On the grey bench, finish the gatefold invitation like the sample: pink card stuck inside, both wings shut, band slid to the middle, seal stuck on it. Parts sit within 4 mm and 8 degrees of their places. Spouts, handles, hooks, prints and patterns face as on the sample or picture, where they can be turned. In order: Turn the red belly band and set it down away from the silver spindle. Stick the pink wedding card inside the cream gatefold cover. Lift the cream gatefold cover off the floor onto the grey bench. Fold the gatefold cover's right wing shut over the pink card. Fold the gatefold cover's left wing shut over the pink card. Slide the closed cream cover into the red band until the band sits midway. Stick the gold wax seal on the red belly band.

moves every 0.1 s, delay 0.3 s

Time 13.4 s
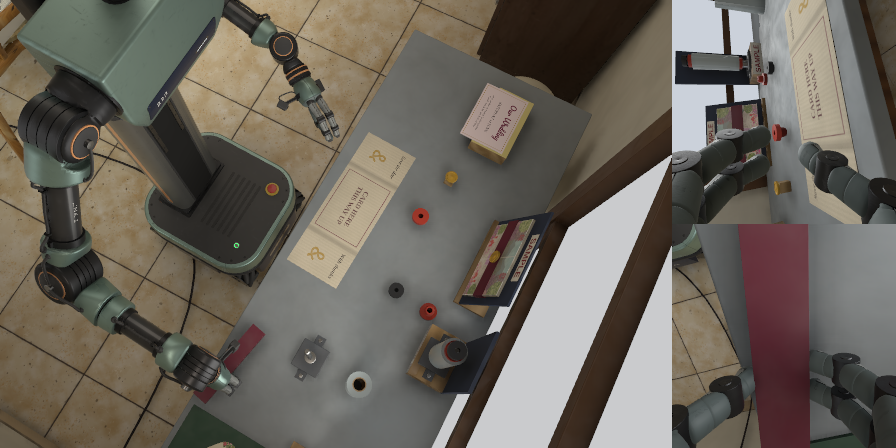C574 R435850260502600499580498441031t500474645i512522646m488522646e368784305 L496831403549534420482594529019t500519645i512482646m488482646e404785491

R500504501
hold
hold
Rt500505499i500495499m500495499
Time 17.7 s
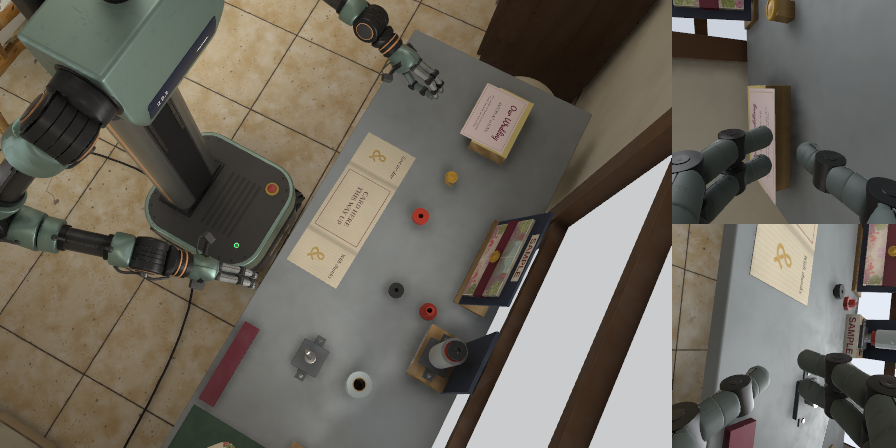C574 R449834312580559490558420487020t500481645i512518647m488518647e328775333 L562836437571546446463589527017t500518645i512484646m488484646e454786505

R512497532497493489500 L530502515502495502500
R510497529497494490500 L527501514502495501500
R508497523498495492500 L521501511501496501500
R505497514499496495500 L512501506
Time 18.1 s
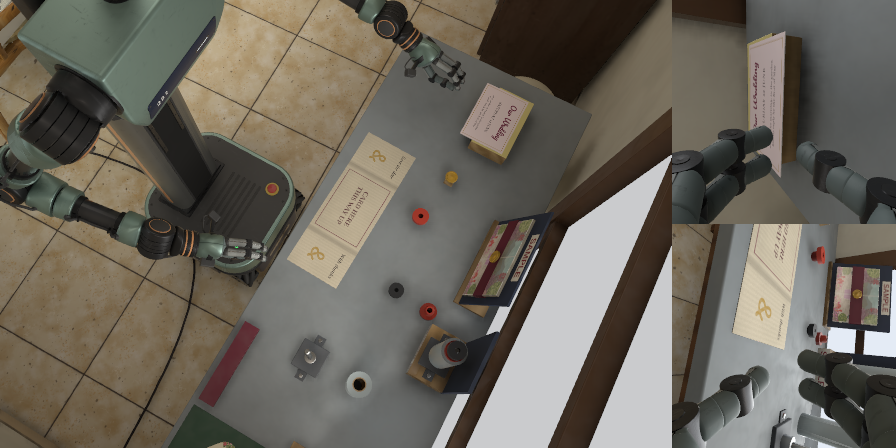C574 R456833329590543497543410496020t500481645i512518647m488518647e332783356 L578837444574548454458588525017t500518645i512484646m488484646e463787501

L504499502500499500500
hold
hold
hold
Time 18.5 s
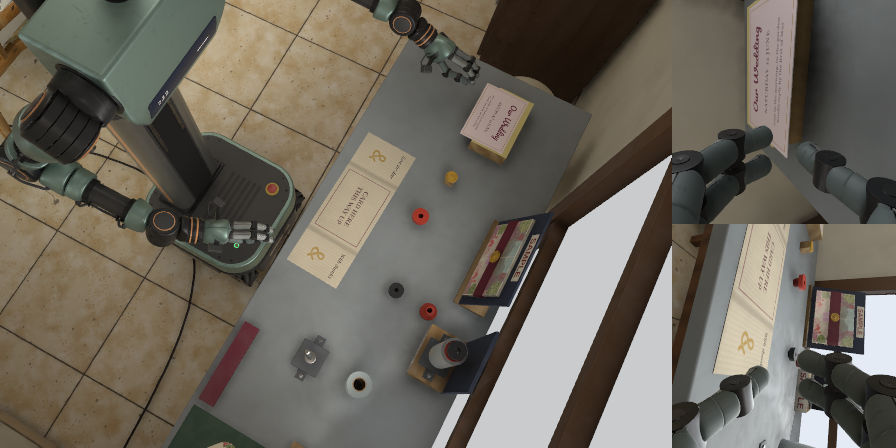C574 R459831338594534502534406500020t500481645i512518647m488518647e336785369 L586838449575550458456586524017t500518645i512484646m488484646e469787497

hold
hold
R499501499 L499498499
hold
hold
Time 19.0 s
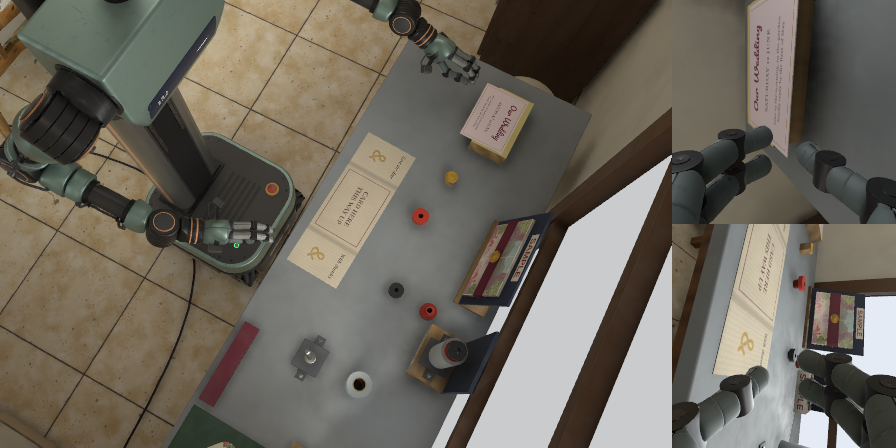C574 R459831338594534502534406500020t500481645i512518647m488518647e336785368 L586838449576550458456587524017t500518645i512484646m488484646e469787497

hold
L504505497
L510510494
L517514491
L521516488
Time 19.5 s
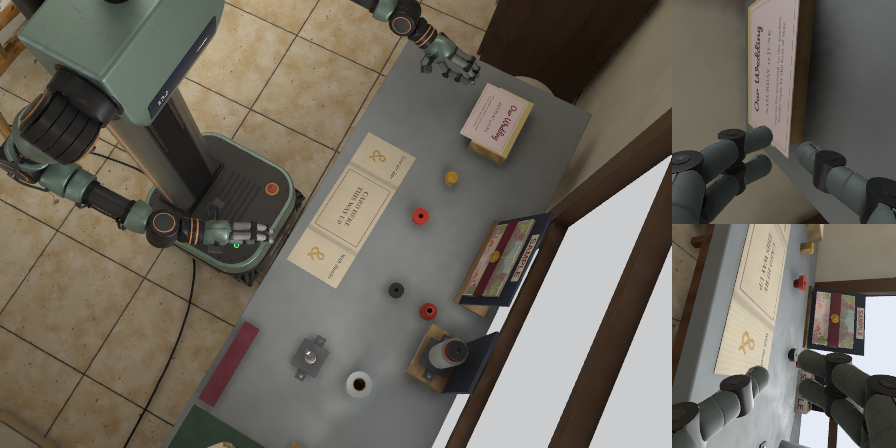C574 R459832337594534502534406500020t500481645i512518647m488518647e337785368 L586838448576550458456587524017t500518645i512484646m488484646e469787497

L521511487
L519505489
L514501492
R498499500 L508500495
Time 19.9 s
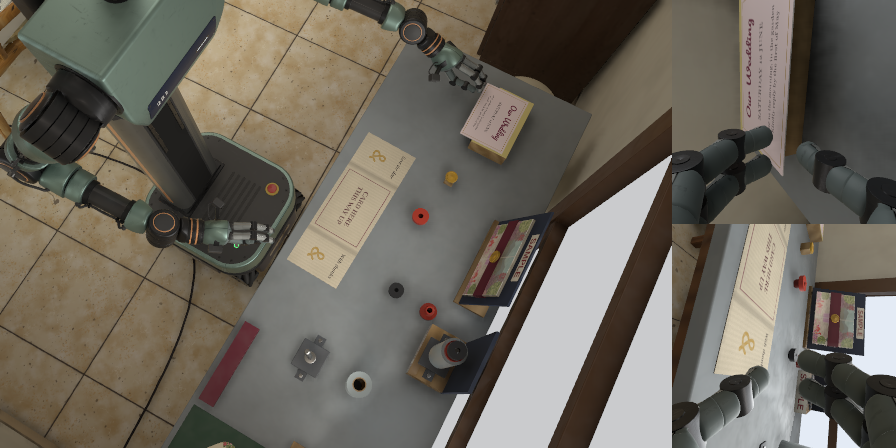C574 R459832337594534502534406500020t500481645i512518647m488518647e336785368 L592843446576550458456587524017t500518645i512484646m488484646e475790487

L503499498
hold
hold
Lt500496500i500503500m500503500
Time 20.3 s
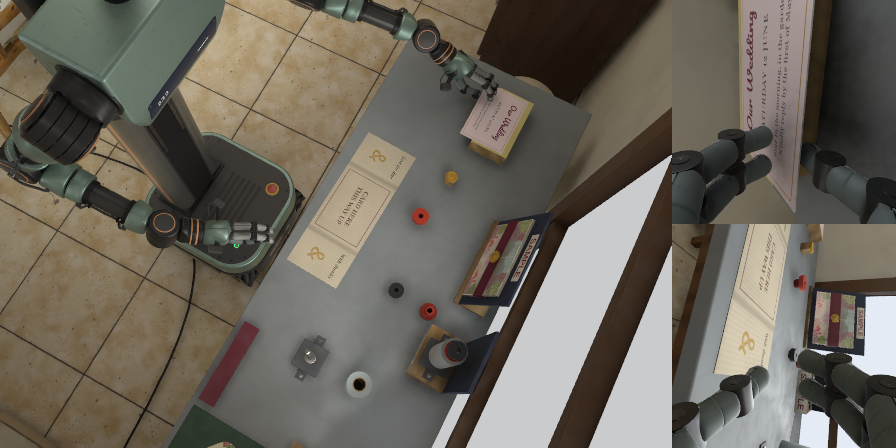C574 R459832337594534502534406500020t500481645i512518647m488518647e336785368 L600846441576550458456587524017t500518645i512484646m488484646e482789479

Lt500495500i500504500m500504500
Lt500495500i500504500m500504500
Lt500495500i500504500m500504500
Lt500495500i500504500m500504500
Lt500495500i500504500m500504500
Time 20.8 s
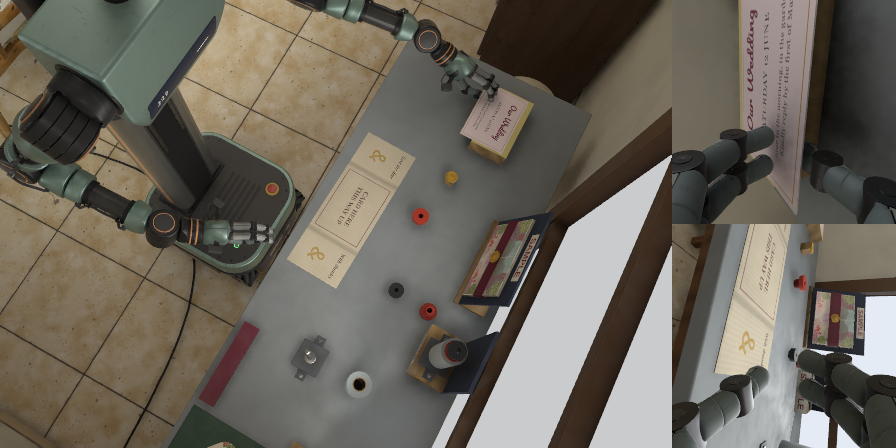C574 R459832337594534502534406500020t500481645i512518647m488518647e336785368 L600846441576550458456587524012t500515645i512486646m488486646e482789479

Lt500495500i500505500m500505500
Lt500498500i500501500m500501500
Lt500492496i500506497m500506497
Lt500485491i500511494m500511494
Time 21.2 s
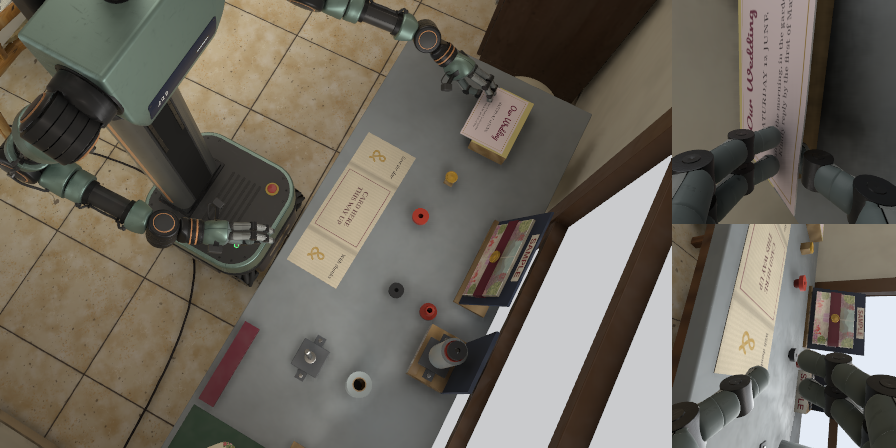C574 R459832337594534502534406500020t500481645i512518647m488518647e336785368 L600846441576550458456587524002t500509646i512490647m488490647e482789479

Lt500480488i500516492m500516492
hold
L499500500501500500500t500483490
hold
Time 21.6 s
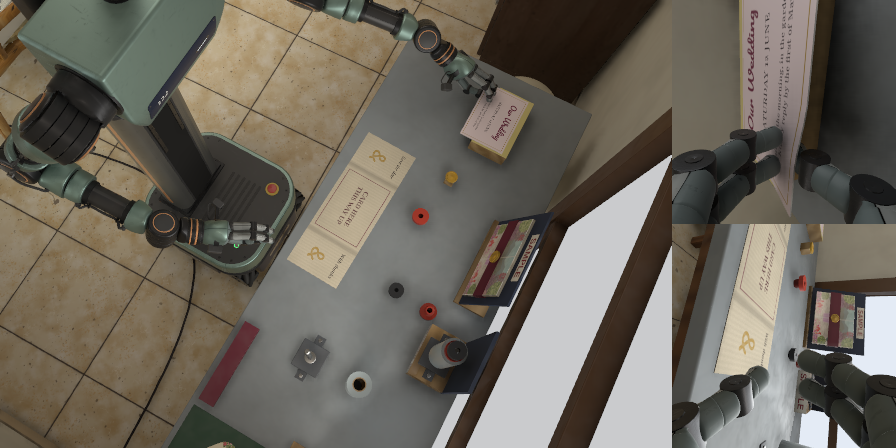C574 R459832337594534502534406500020t500481645i512518647m488518647e336785368 L600846441576550458456587524000t500507645i512491646m488491646e482789479

Lt500483491
hold
hold
L499499501
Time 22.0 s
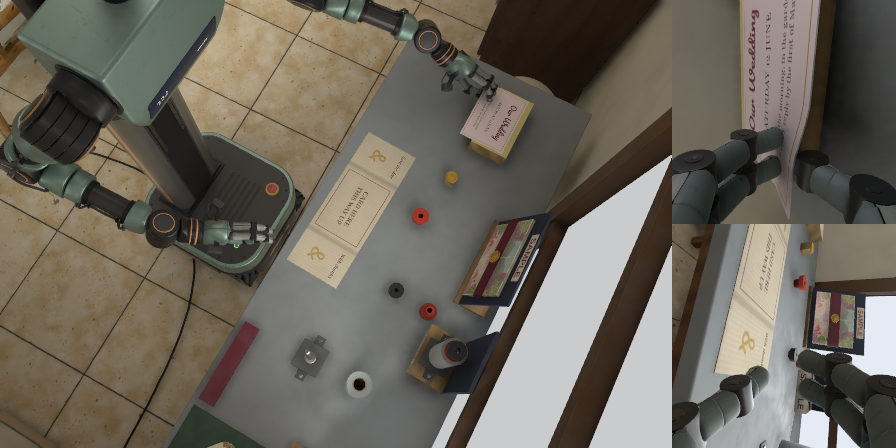C574 R459832337594534502534406500020t500481645i512518647m488518647e336785368 L600845440576550459456587524000t500506644i512492646m488492646e482789478

L499497501
L500493500
L501489500
L501487499501500502500
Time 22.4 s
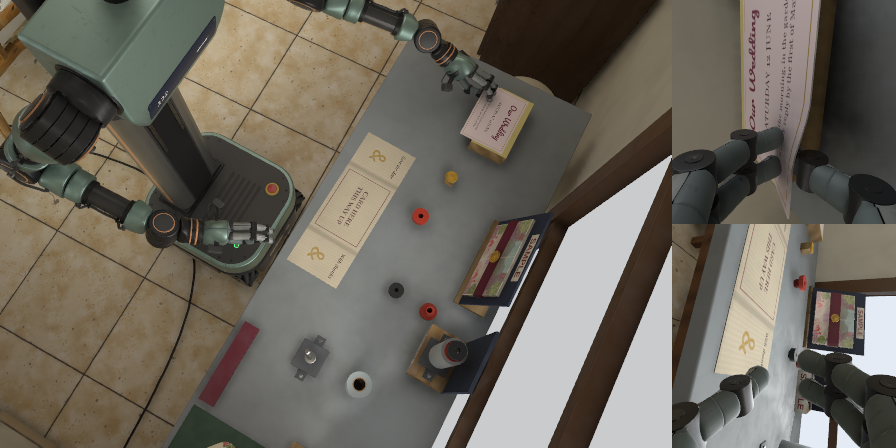C574 R459832337594534502534406500020t500481645i512518647m488518647e336785368 L600845440576550459456587524000t500506644i512492646m488492646e482789478

L501487499503500505500
L501489499505500510500
L501491500507500513500i500511494
L501492501507500512500
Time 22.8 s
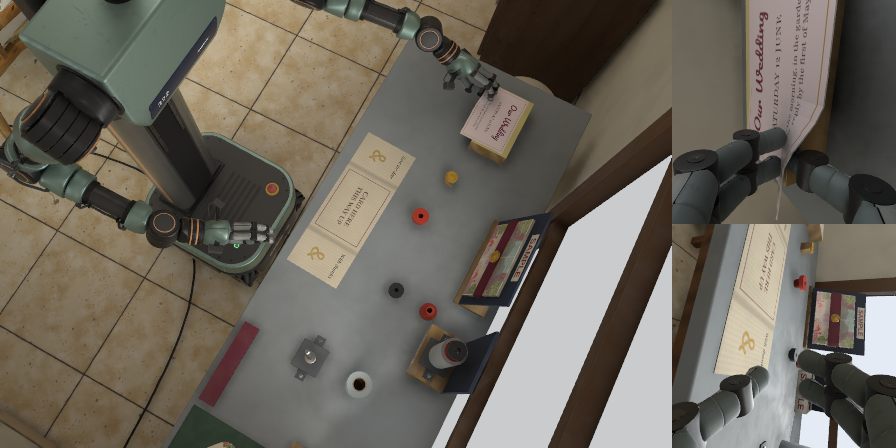C574 R459832337594534502534406500020t500481645i512518647m488518647e336785368 L601843440574553459453585526000t500506644i512494645m488492646e482789479

L500494501505499509500
hold
L499500500501500502500
hold
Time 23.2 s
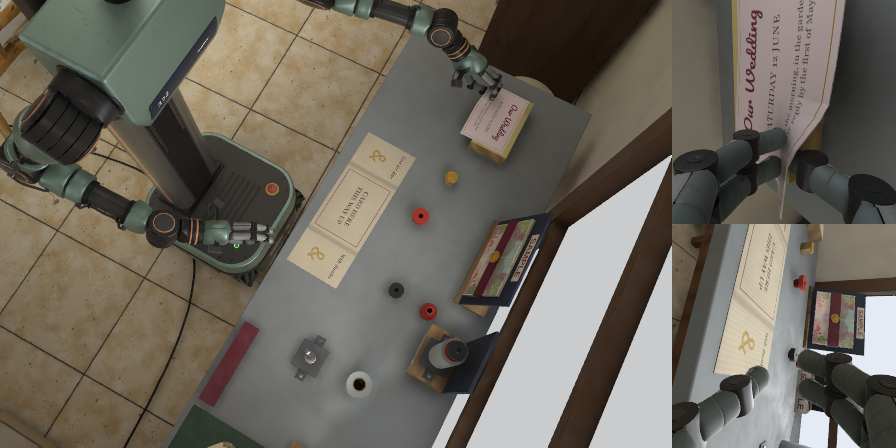C574 R459832337594534502534406500020t500481645i512518647m488518647e336785368 L601841440564568465440573533000t500505644i512494645m488493646e487786478

hold
hold
hold
hold
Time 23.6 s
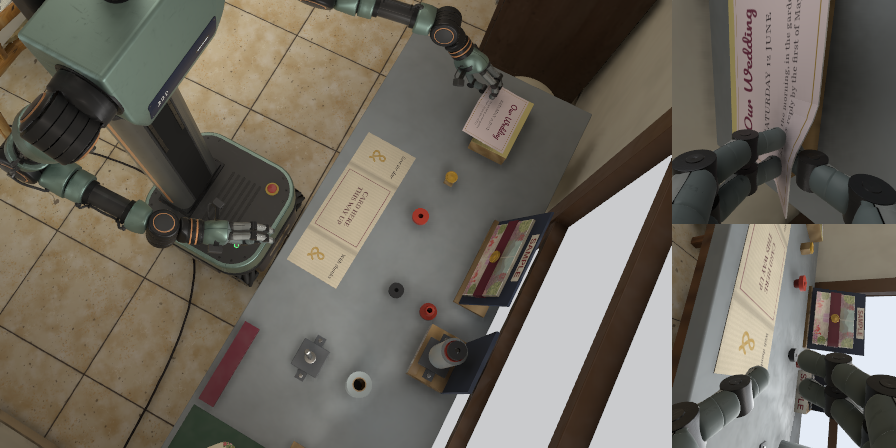C574 R459832337594534502534406500020t500481645i512518647m488518647e336785368 L601841440562571466438571534000t500506644i512493645m488493646e488785477

hold
hold
L498493500
L497486500500500499500
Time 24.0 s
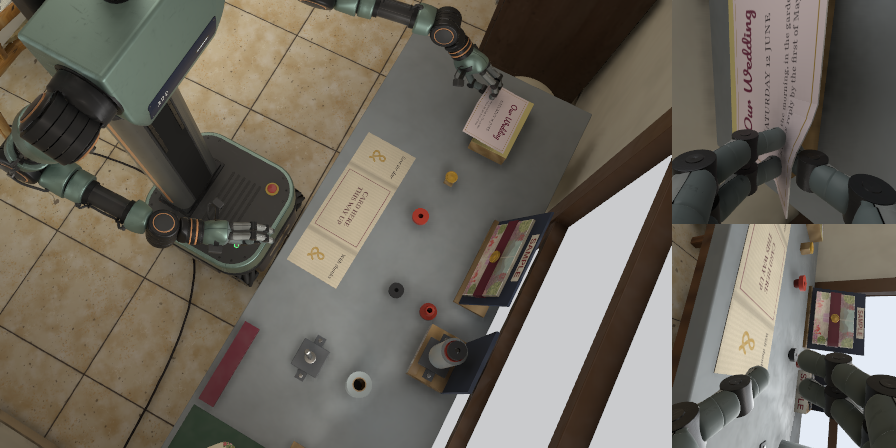C574 R459832337594534502534406500020t500481645i512518647m488518647e336785368 L601841440562571466438571534000t500506644i512493645m488493645e488785477

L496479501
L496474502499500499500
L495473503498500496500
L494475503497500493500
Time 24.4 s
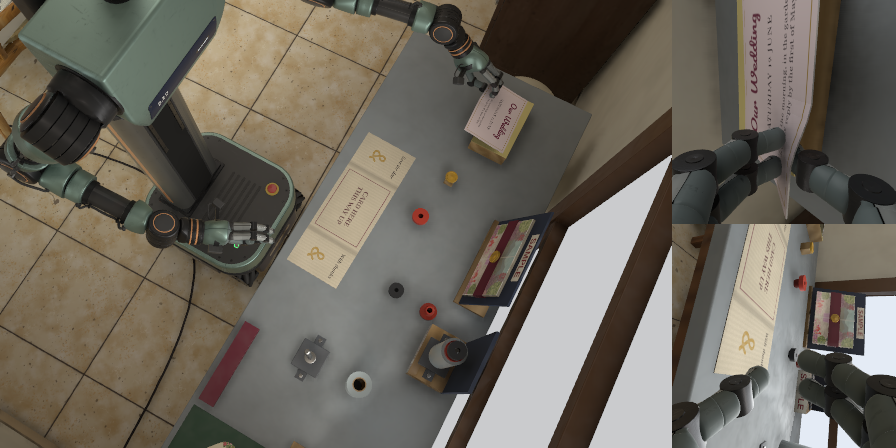C574 R459832337594534502534406500020t500481645i512518647m488518647e336785368 L601838440563570466438571534000t500506644i512493645m488493645e487785479

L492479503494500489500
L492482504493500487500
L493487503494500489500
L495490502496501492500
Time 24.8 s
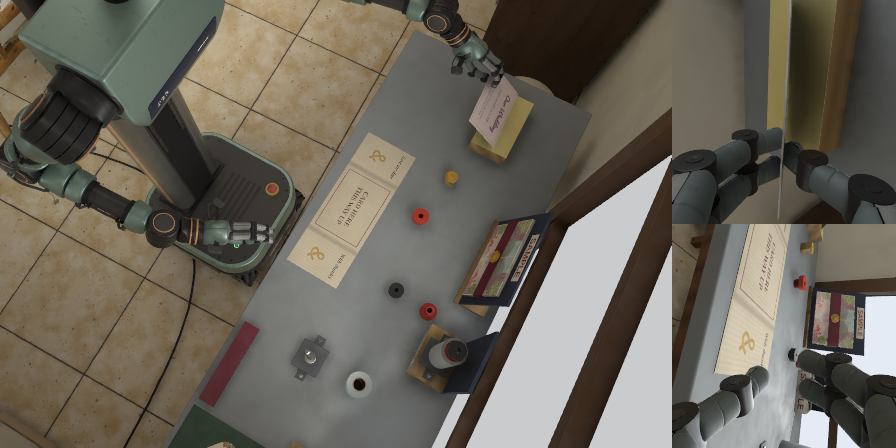C574 R459832337594534502534406500020t500481645i512518647m488518647e336785368 L599827441568564464444577531000t500506644i512493645m488493645e484785486

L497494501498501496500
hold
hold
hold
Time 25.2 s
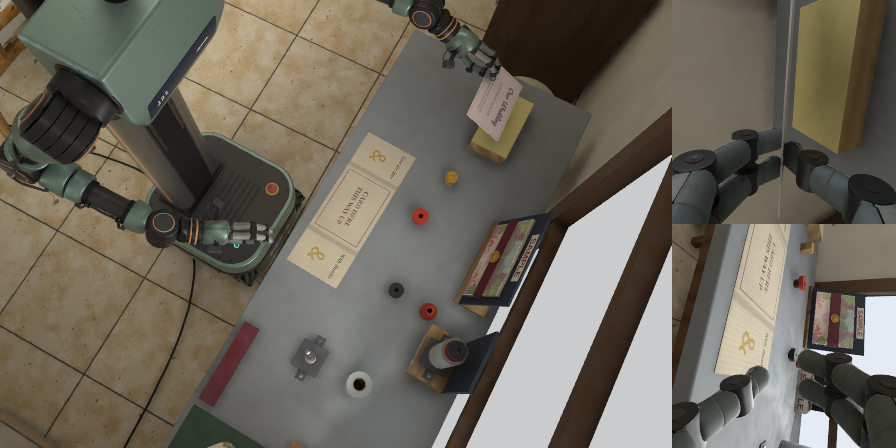C574 R459832337594534502534406500020t500481645i512518647m488518647e336785368 L596822443576551459456586525000t500506644i512493645m488493645e478785494

L492500495
L483501488
L471502479500501500500
L461503471500502499500
L455504466499503499500
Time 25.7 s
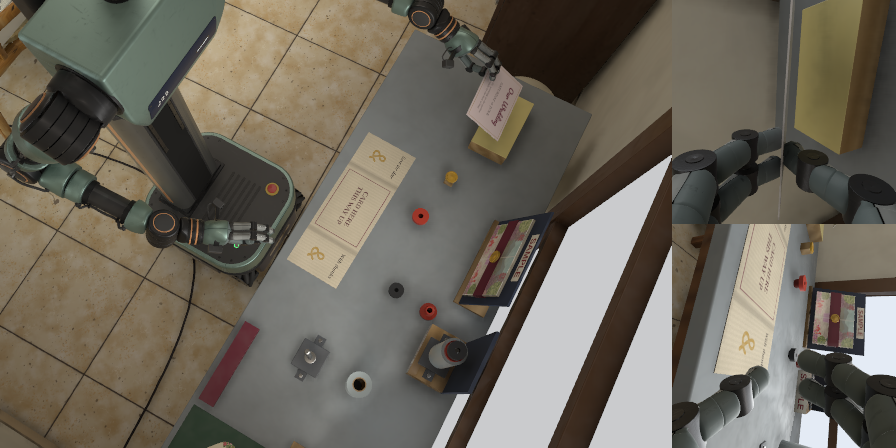C574 R459832337594534502534406500020t500481645i512518647m488518647e336785368 L595822442576550458456586525000t500506644i512493645m488493645e477785494

L452505464499503500500
L451505463500503500500
L452505464
L452505464500502500500
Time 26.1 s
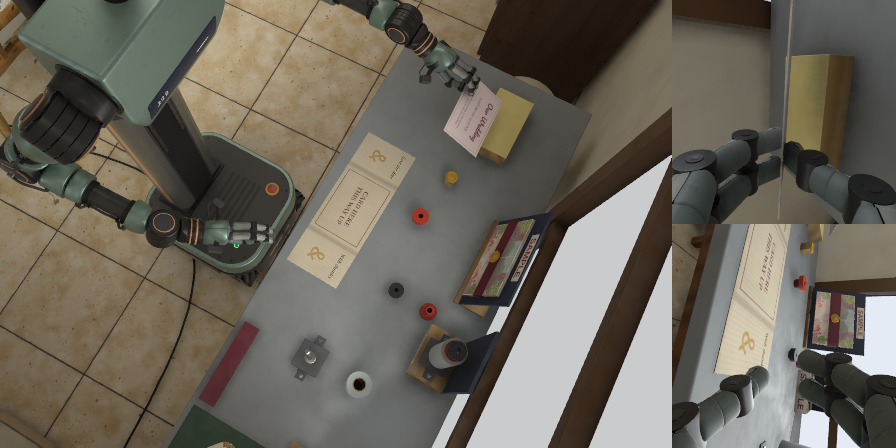C574 R459832337594534502534406500020t500481645i512518647m488518647e336785368 L580823430575550456457587525000t500506644i512493645m488493645e467790494

L453505464500503500500
L456504466500503500500
L458504468500503500500t500483490i500512496
L468503475
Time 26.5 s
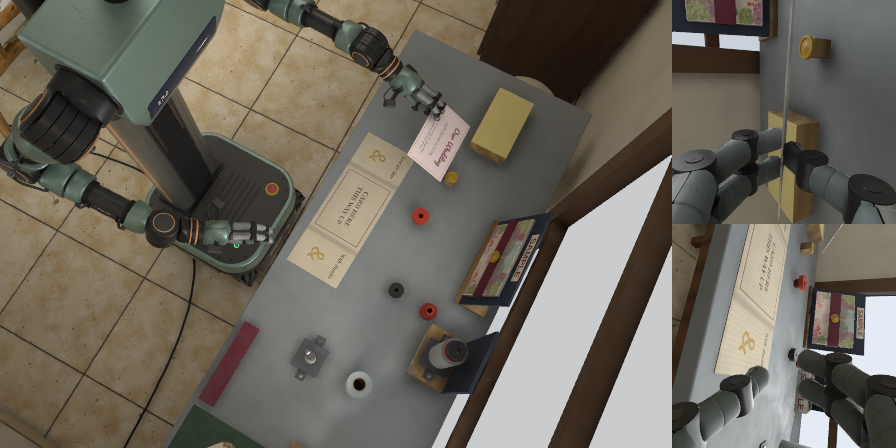C574 R459832337594534502534406500020t500481645i512518647m488518647e336785368 L559826414574550454458587527000t500506644i512493645m488493645e449798484

L480502485
L490502493499501501500
hold
L501499501500501500500
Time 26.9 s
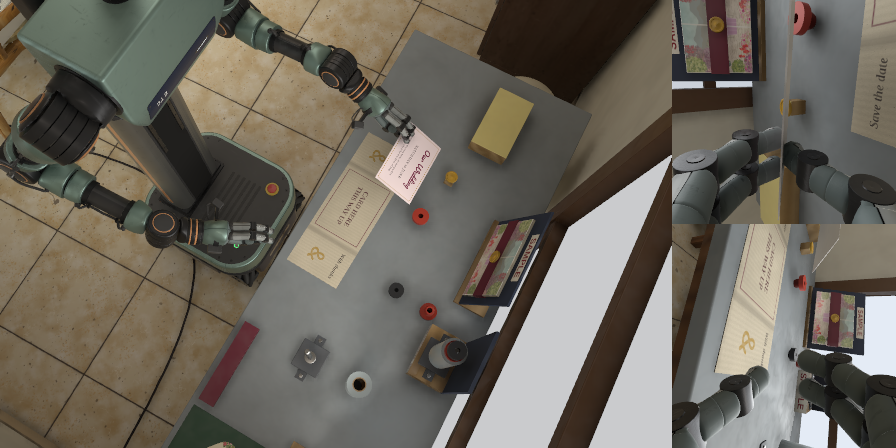C574 R459832337594534502534406500020t500481645i512518647m488518647e336785368 L542828401572550452459587528000t500506644i512493646m488493645e431801469

hold
hold
hold
hold
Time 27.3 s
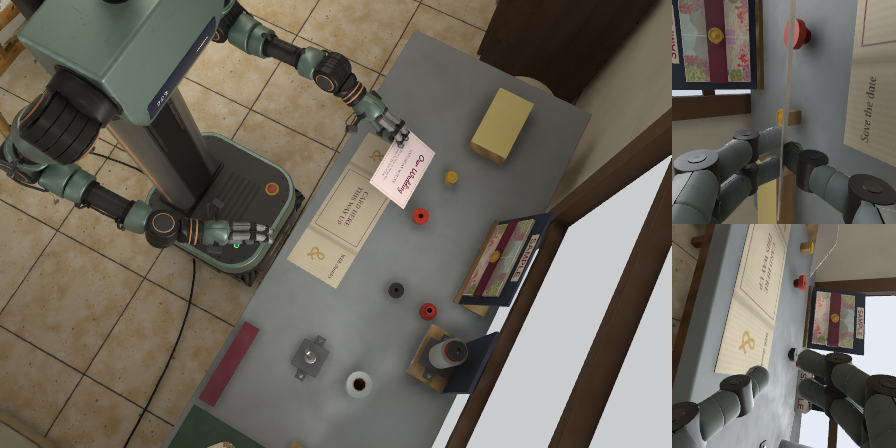C574 R459832337594534502534406500020t500481645i512518647m488518647e336785368 L539829399571550451459587529000t500506644i512493646m488493645e428801466

L500500501
hold
hold
hold
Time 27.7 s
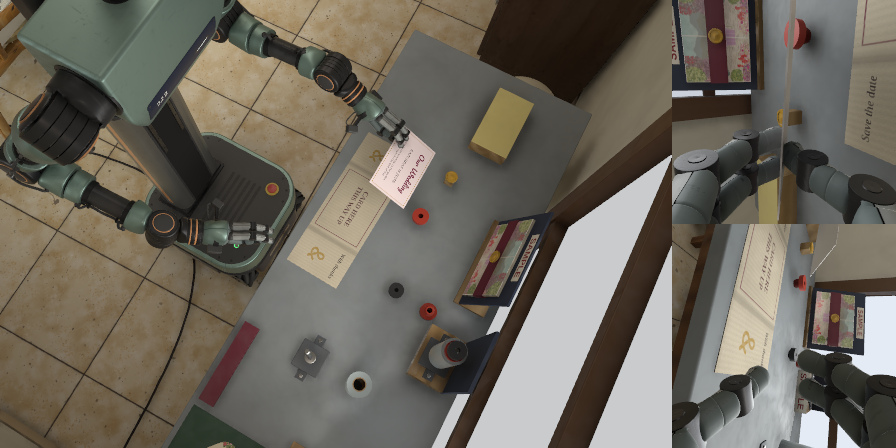C574 R459832337594534502534406500020t500481645i512518647m488518647e336785368 L539828399571550451459587529000t500506644i512493646m488493645e428801467

B498497500
Li500513494m500513494 B490490500
L499499500 B480479500
B471469500
B464461500
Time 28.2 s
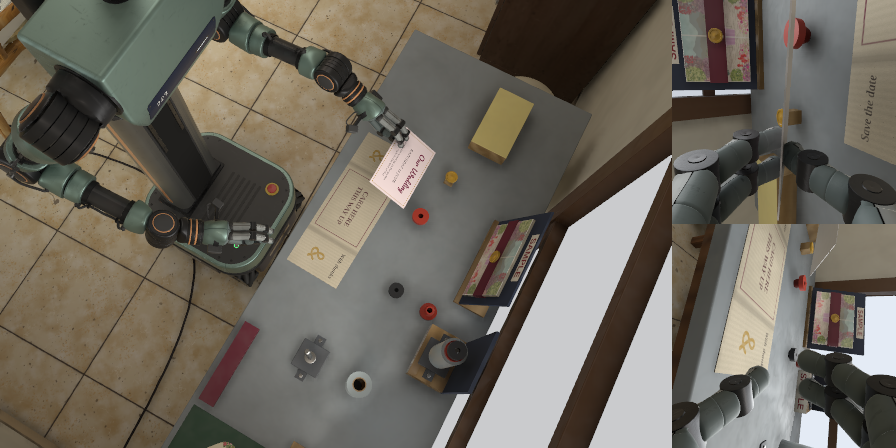C574 R459832337594534502534406500020t500481645i512518647m488518647e336785368 L539829399571550451459587529000t500506644i512493646m488493645e428801467

B460457500
B461457501
B465462501
B471470500
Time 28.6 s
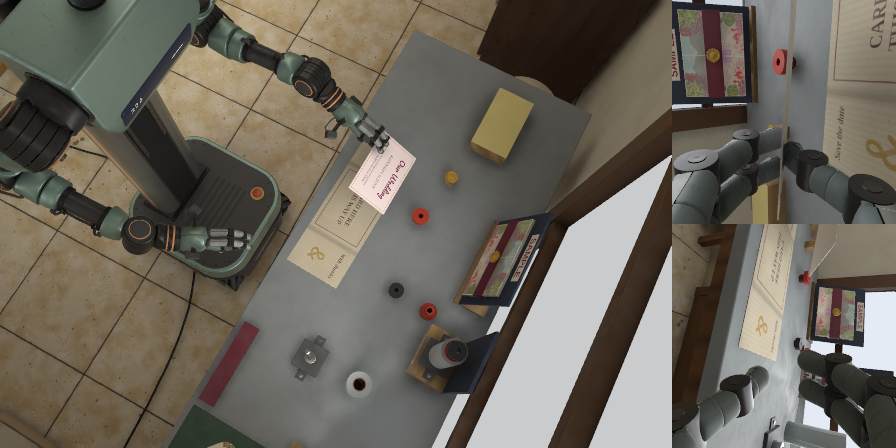C574 R443832332594534502534406500020t500481645i512518647m488518647e320785363 L524829395571550451459587529000t500506644i512493646m488493645e412801462

B479478500
B490489500
hold
hold
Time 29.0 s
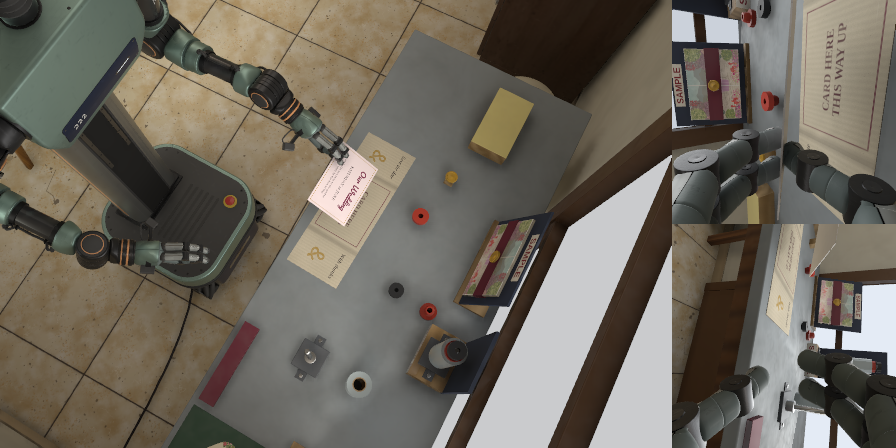C574 R420832324594534502534406500020t500481645i512518647m488518647e298785355 L501828387572550451459587529000t500506644i512493646m488493645e390801454

hold
hold
hold
hold
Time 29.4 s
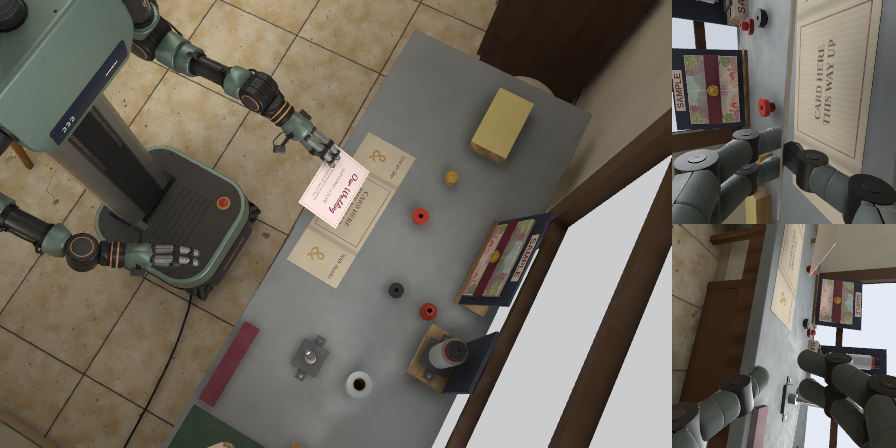C574 R417832324594534502534406500020t500481645i512518647m488518647e295785354 L498829386572550451459587529000t500506644i512493646m488493645e387801453

hold
hold
L501500500
L506504497
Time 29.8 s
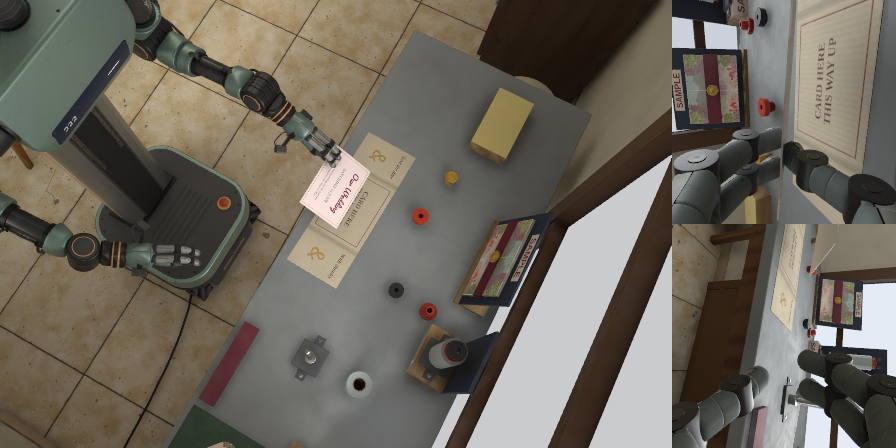C574 R417832323594534502534406500020t500481645i512518647m488518647e295785354 L498829386571550451459587529000t500506644i512493646m488493645e387801453

L513508494500501500500
L522514489
L529519486500502500500
L528521487
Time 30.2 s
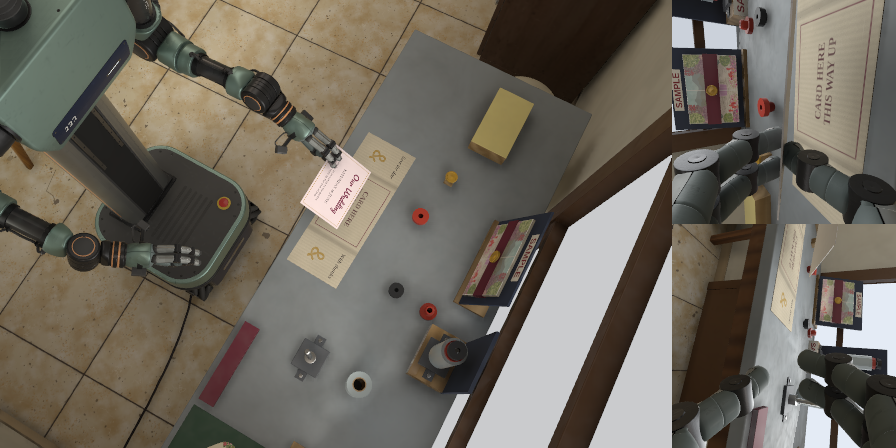C574 R417832324594534502534406500020t500481645i512518647m488518647e295785354 L499829386571550451459587529000t500506644i512493646m488493645e388801453

L521519490500501501500
L509515495501501503500
L500510501503500504500
L496507503503500505500
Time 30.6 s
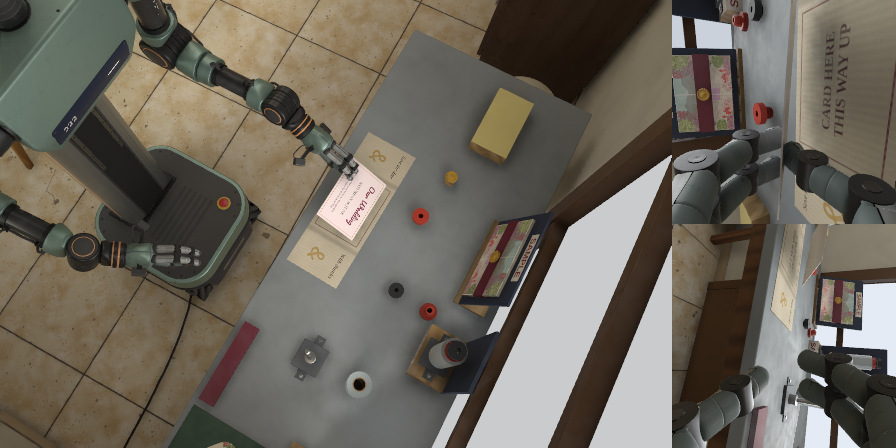C574 R417832323594534502534406500020t500481645i512518647m488518647e295785354 L510837380570550449460587530000t500506644i512493646m488493645e399803448

L496504502503500504500i500513493m500512495
hold
L499500500
hold
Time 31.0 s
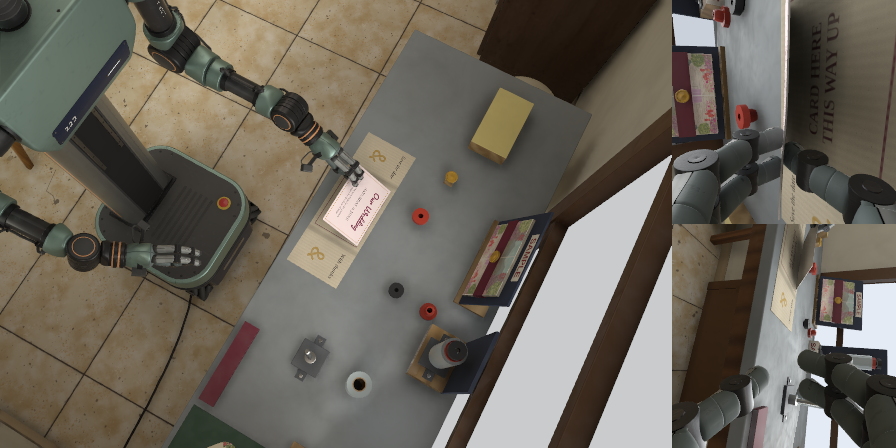C574 R417832323594534502534406500020t500481645i512518647m488518647e295785354 L512843379567555451455583533000t500506644i512493646m488493645e403803446

hold
L498502501502500503500
L497505502504500505500
L497509502505500508500
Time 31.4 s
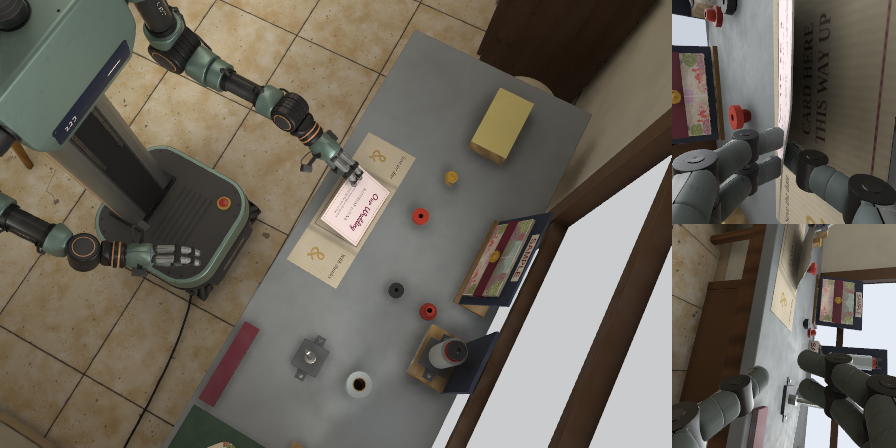C574 R417832323594534502534406500020t500481645i512518647m488518647e295785354 L511844379566557452454582534000t500506644i512493645m488493645e403803446

L496513502507500510500
L497513501508500510500
L499512500508500511500
L501509500509500513500
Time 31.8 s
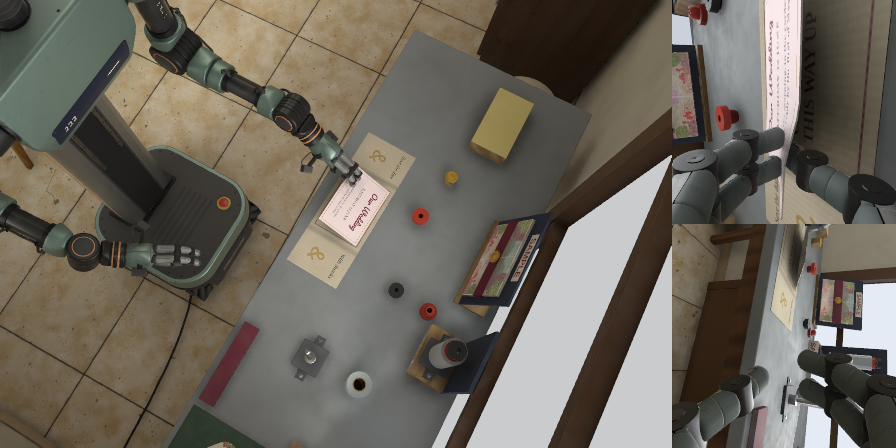C574 R417832323594534502534406500020t500481645i512518647m488518647e295785354 L510846380562564455448577538000t500506644i512493645m488493645e405803445

L501504499510500514500
L502500498511500515500
L503500498511500515500
L503500499508500511500
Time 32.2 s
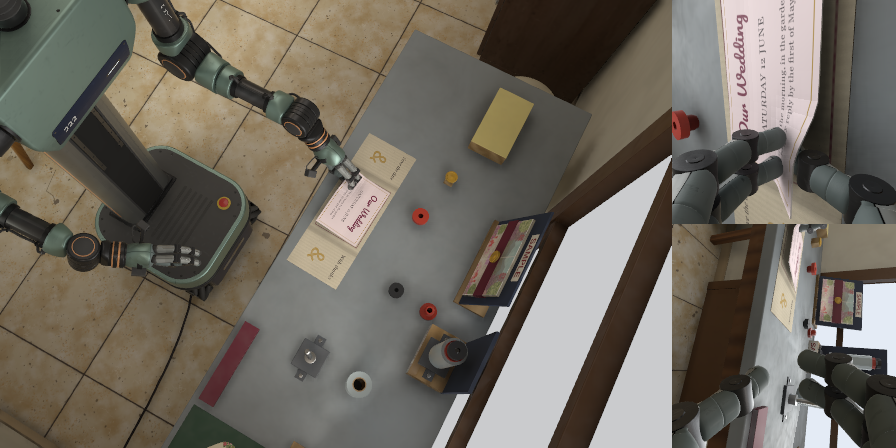C574 R417832323594534502534406500020t500481645i512518647m488518647e295785354 L510852380550579463436562546000t500506645i512493645m488493645e411802440

L501501499505500507500
L497500501
L492500504501500501500
L485500508
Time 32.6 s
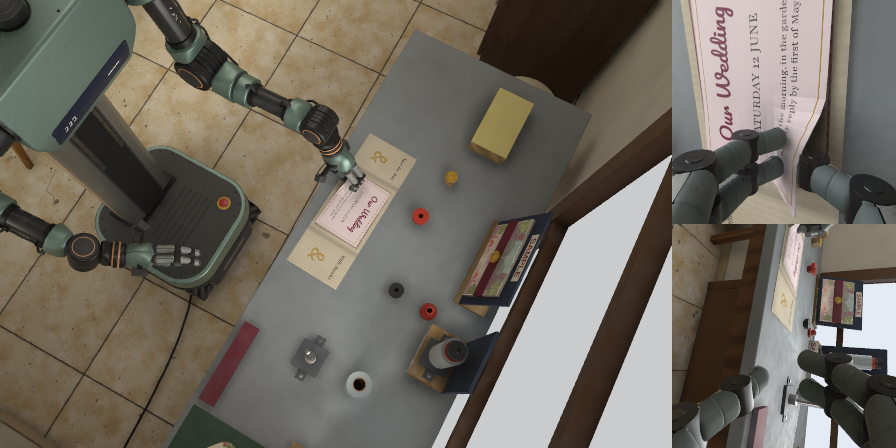C574 R417832323594534502534406500020t500481645i512518647m488518647e295785354 L510853380533591476426541554000t500507645i512493645m488494645e422799432

L479500511500499501500t500480489i500512495m500511495
L475500513500498501500
L475500513
L479500511501499500500
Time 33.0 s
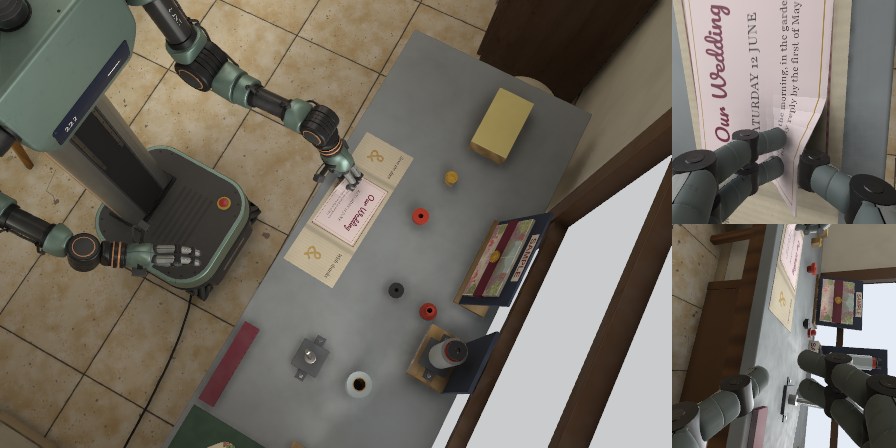C574 R417832323594534502534406500020t500481645i512518647m488518647e295785354 L507853381531593478425538554000t500507645i512493645m488494645e420799433

L486500508
L493500505
hold
hold
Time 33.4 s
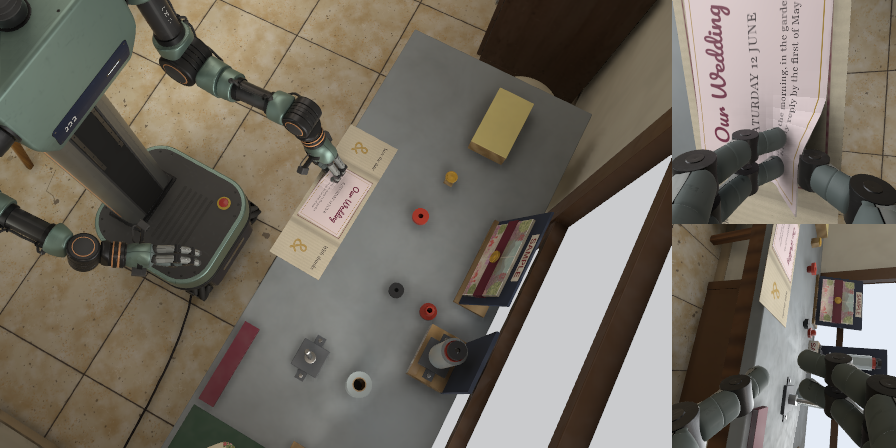C574 R417832323594534502534406500020t500481645i512518647m488518647e295785354 L498853386531593478424538553000t500507645i512493645m488493645e410802437

hold
L500499500503500504500t500490495i500506498m500506498
L499499501506500509500t500501500i500501500m500501500
L500500501508500512500t500501500i500498500m500498500
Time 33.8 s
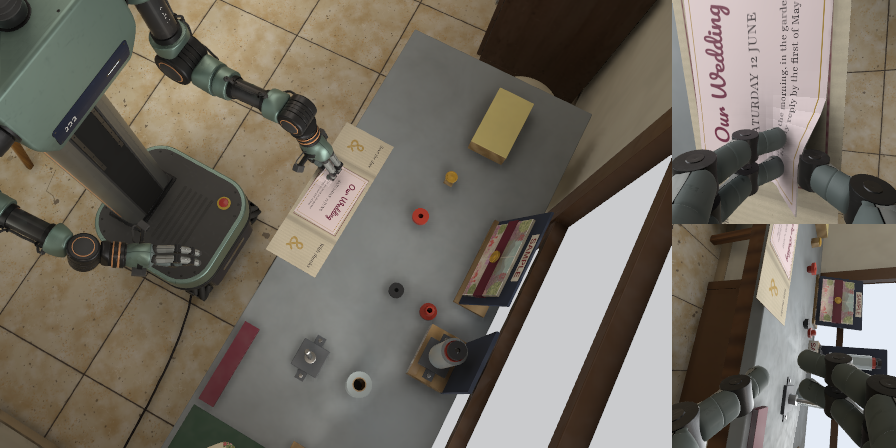C574 R417832323594534502534406500020t500481645i512518647m488518647e295785354 L496853387531593479424538553000t500507645i512493645m488493645e408802438

L500501500510500514500t500502500i500497500m500497500
L500501500510500514500t500502499i500496500m500496500
L500502500509500514500t500507499i500492501m500492501
L499502500508500512500t500517498i500481501m500481500
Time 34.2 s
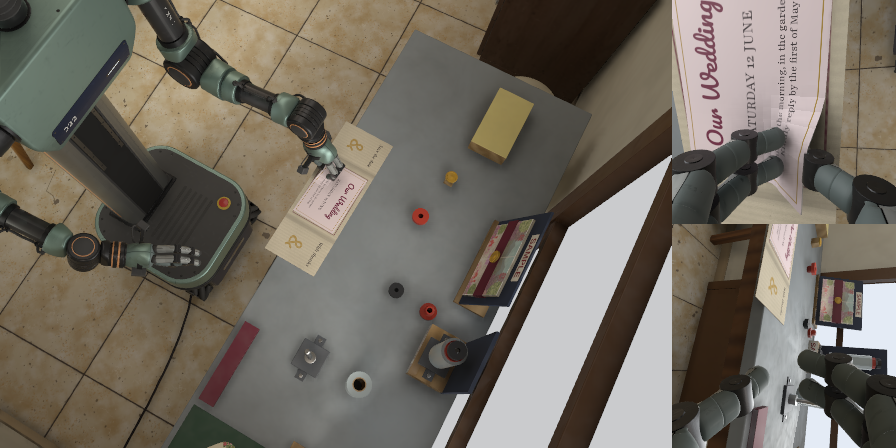C574 R417832323594534502534406500020t500481645i512518647m488518647e295785354 L496853388521597485420526555001t500510646i512493645m488493645e414801435

L499502501507500510500t500527498i500472501m500473500
L499501501504500506500t500529498m500469500
L497501502502500503500t500523497i500479501m500471500
L495502504t500517498i500481502m500475501
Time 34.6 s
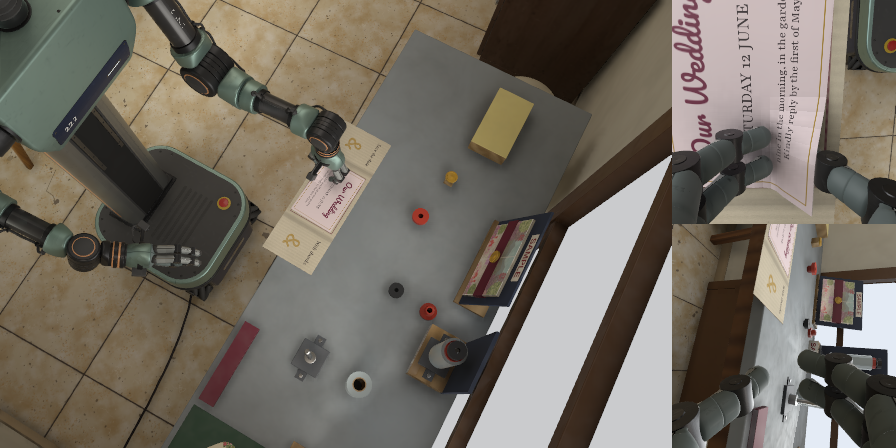C574 R417832323594534502534406500020t500481645i512518647m488518647e295785354 L495854388500600500418500557024t500522645i512480645m488482644e425797428

L494503504i500482502m500480501
L495503504t500507500i500490502m500493502
L497503502t500489502i500506501m500508502
L498503502t500485501i500510500m500513501
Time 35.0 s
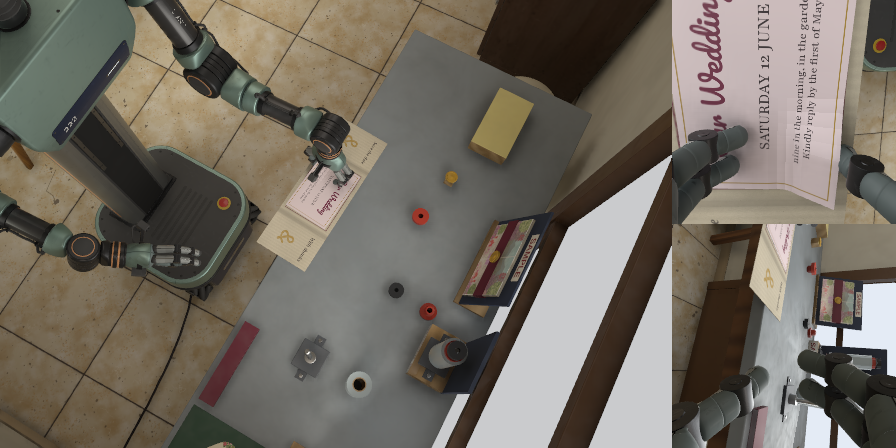C574 R417832323594534502534406500020t500481645i512518647m488518647e295785354 L494853389497600502418496557070t500546643i512463645m488456644e427796426

L497503503t500486501i500511500m500514501
L495503504t500492500m500513500
L495503504t500499501i500501500m500507501
L495503504t500503501i500495501m500506501
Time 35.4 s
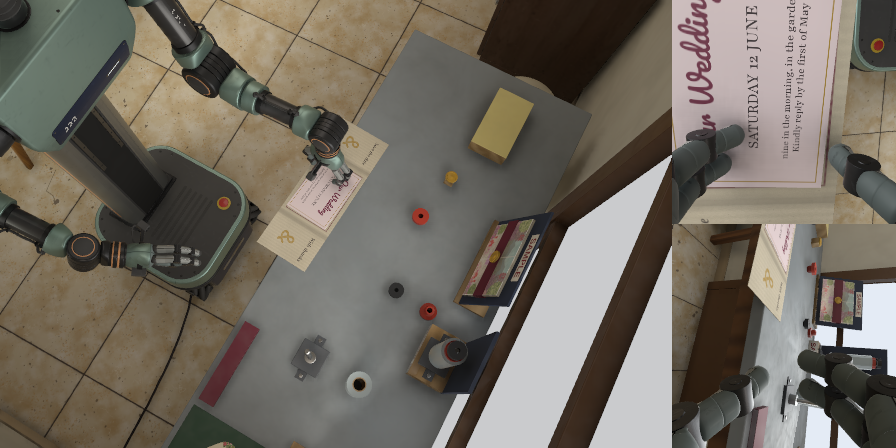C574 R417832323594534502534406500020t500481645i512518647m488518647e295785354 L494853389497600502418496557060t500538644i512466646m488456646e426796427

L495503504m500505501
L495503504m500507501
L495501504i500497500m500508501
L495494504500500501500m500509501
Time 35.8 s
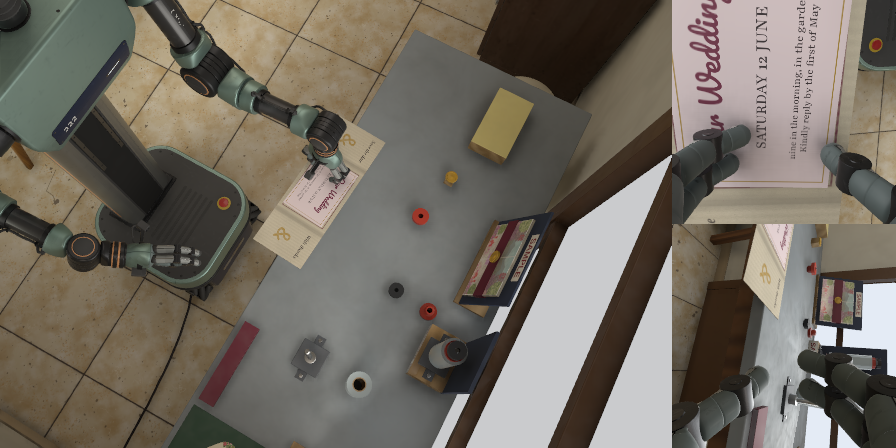C574 R417832323594534502534406500020t500481645i512518647m488518647e295785354 L493853390497600503418496557056t500536645i512467647m488460646e425797427

L496484504499500499500m500508500
L498474502497500496500m500502500
L498472501496500494500m500498500
L498482501497500496500m500496500
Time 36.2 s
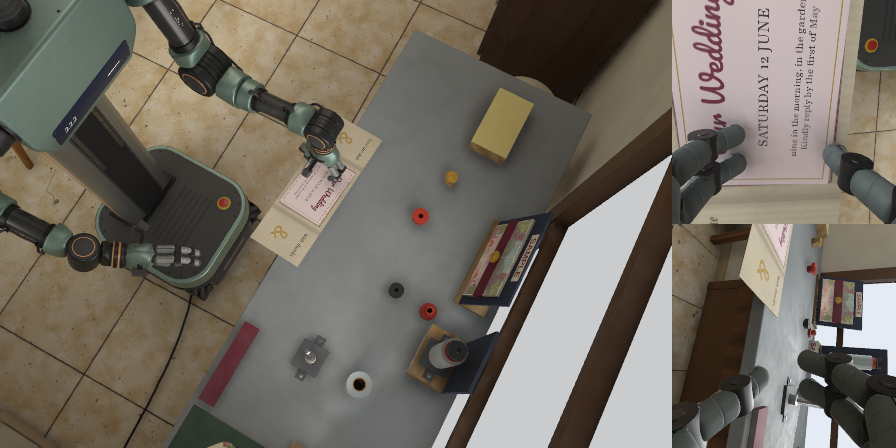C574 R417832323594534502534406500020t500481645i512518647m488518647e295785354 L491852391496600503418495557055t500537646i512464647m488465647e424797428

L499493501
hold
hold
hold
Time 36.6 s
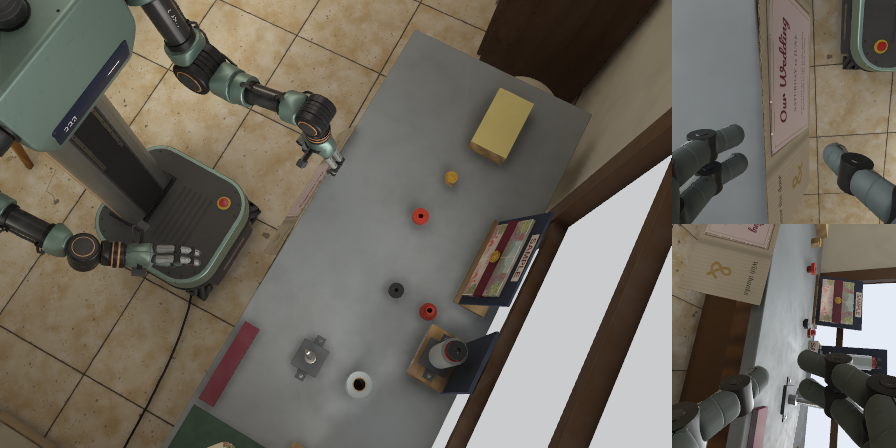C574 R417832323594534502534406500020t500481645i512518647m488518647e295785354 L490843391503600498418503557056t500537646i512464647m488465647e420799430

hold
hold
R500499501t500499500i500501500m500501500 L499499500t500499500i500501500m500501500
R503495504499497503500t500491500i500509500m500509500 L500498496498503498500t500491500i500509500m500510500
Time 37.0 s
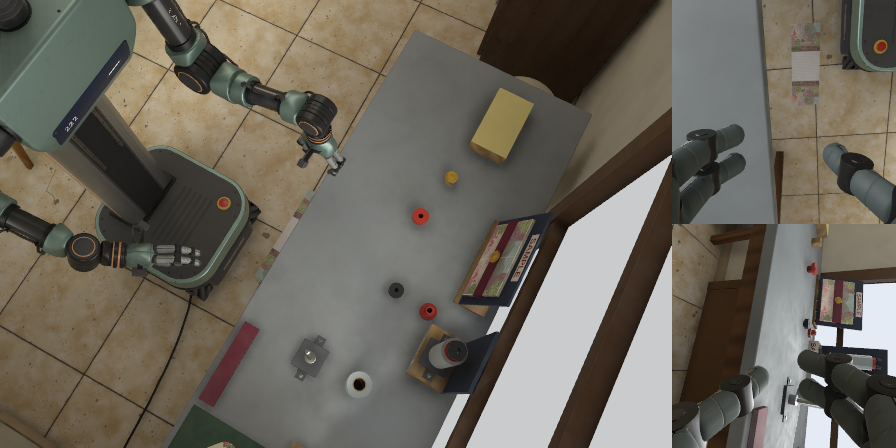C574 R417832323594534502534406500020t500481645i512518647m488518647e295785354 L491843391503600498418503557056t500537646i512464647m488464647e421799430

R507491507498493508500t500482500i500518500m500517500 L501497491495506497500t500488500i500512500m500513500
R512487510497488513500m500516500 L501496486492510495500t500488500i500512500m500513500
R515485512496486516500 L502494483490513493500t500496499i500503499m500503499
R516484512495485517500 L503494480489515492500t500498500i500502500m500503500
